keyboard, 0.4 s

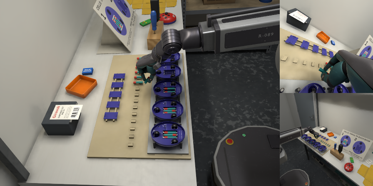R -39 692 799, 1 100 -1, -86 1 51, 0, tips 16 37 121, 17 58 122, 7 33 74, -8 29 68, -17 31 60. Base. Camera 778, -7 69 72, 100 10 0

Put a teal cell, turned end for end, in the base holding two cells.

> d62 r1 s8 e40 j1 thumb 0 1 0
